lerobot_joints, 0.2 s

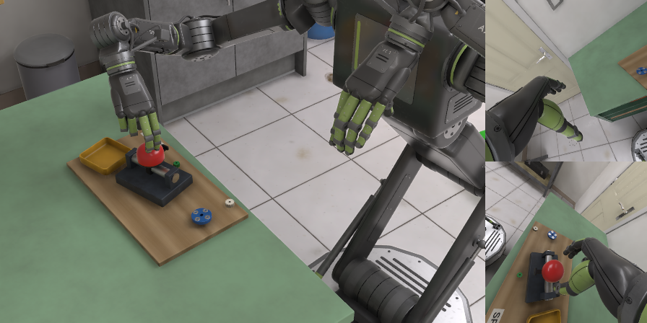R joints 54 46 -26 86 -91 98 132, 500 -281 966, 0 0 -100, 26 96 0, 66, tips 15 7 125, 23 88 126, 6 88 126, -10 40 66, -21 39 60. L joints 125 54 -76 122 95 -101 68, 378 189 1184, 0 0 -100, -100 0 0, 96, tips 15 12 123, 21 -106 124, 4 -106 125, -13 -107 122, -28 -104 102. Torso joints 381. Base. Camera 1082 761 1847, -48 -60 -63, -76 65 -3
{"right_j1.pos": 54.0, "right_j2.pos": 46.1, "right_j3.pos": -25.6, "right_j4.pos": 85.6, "right_j5.pos": -90.6, "right_j6.pos": 97.9, "right_j7.pos": 132.4, "right_grip.pos": 69, "right_thumb_x.pos": 15.0, "right_thumb_y.pos": 6.5, "right_thumb_z.pos": 124.6, "right_index_x.pos": 23.3, "right_index_y.pos": 87.9, "right_index_z.pos": 125.7, "right_middle_x.pos": 6.0, "right_middle_y.pos": 87.9, "right_middle_z.pos": 125.6, "right_ring_x.pos": -10.1, "right_ring_y.pos": 40.3, "right_ring_z.pos": 66.1, "right_little_x.pos": -21.5, "right_little_y.pos": 39.3, "right_little_z.pos": 59.5, "left_j1.pos": 124.6, "left_j2.pos": 53.8, "left_j3.pos": -76.3, "left_j4.pos": 121.5, "left_j5.pos": 94.9, "left_j6.pos": -100.6, "left_j7.pos": 68.1, "left_grip.pos": 100, "left_thumb_x.pos": 15.0, "left_thumb_y.pos": 12.0, "left_thumb_z.pos": 123.1, "left_index_x.pos": 21.1, "left_index_y.pos": -105.7, "left_index_z.pos": 124.2, "left_middle_x.pos": 4.0, "left_middle_y.pos": -106.2, "left_middle_z.pos": 125.3, "left_ring_x.pos": -12.5, "left_ring_y.pos": -106.9, "left_ring_z.pos": 121.5, "left_little_x.pos": -28.1, "left_little_y.pos": -104.4, "left_little_z.pos": 102.2, "t1.pos": 381.3, "forward.pos": 0.0, "left.pos": 0.0, "turn_left.pos": 0.0}

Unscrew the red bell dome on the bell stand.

{"right_j1.pos": 52.7, "right_j2.pos": 46.2, "right_j3.pos": -25.6, "right_j4.pos": 85.8, "right_j5.pos": -90.9, "right_j6.pos": 96.9, "right_j7.pos": 131.8, "right_grip.pos": 69, "right_thumb_x.pos": 15.1, "right_thumb_y.pos": 6.2, "right_thumb_z.pos": 124.7, "right_index_x.pos": 23.3, "right_index_y.pos": 88.1, "right_index_z.pos": 125.7, "right_middle_x.pos": 6.0, "right_middle_y.pos": 87.5, "right_middle_z.pos": 125.9, "right_ring_x.pos": -10.1, "right_ring_y.pos": 40.3, "right_ring_z.pos": 66.1, "right_little_x.pos": -21.2, "right_little_y.pos": 39.3, "right_little_z.pos": 59.6, "left_j1.pos": 124.6, "left_j2.pos": 53.7, "left_j3.pos": -76.3, "left_j4.pos": 121.5, "left_j5.pos": 94.8, "left_j6.pos": -100.6, "left_j7.pos": 68.1, "left_grip.pos": 100, "left_thumb_x.pos": 15.1, "left_thumb_y.pos": 12.0, "left_thumb_z.pos": 123.1, "left_index_x.pos": 21.1, "left_index_y.pos": -105.7, "left_index_z.pos": 124.2, "left_middle_x.pos": 4.0, "left_middle_y.pos": -106.2, "left_middle_z.pos": 125.3, "left_ring_x.pos": -12.5, "left_ring_y.pos": -106.9, "left_ring_z.pos": 121.5, "left_little_x.pos": -28.1, "left_little_y.pos": -104.4, "left_little_z.pos": 102.2, "t1.pos": 381.3, "forward.pos": 0.1, "left.pos": -0.1, "turn_left.pos": 0.0}
